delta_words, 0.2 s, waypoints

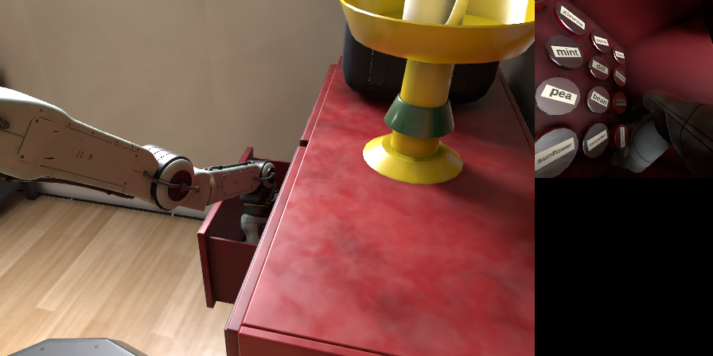R -67 843 799, -48 87 -11, 47 16 -87, 28, tips 21 24 149, 19 87 150, 8 54 75, -13 52 67. Camera 870, -1 56 83, 100 1 0

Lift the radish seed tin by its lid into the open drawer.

R down 1 tipaway 0 close 15t500508499i501492499m500500500r500500500
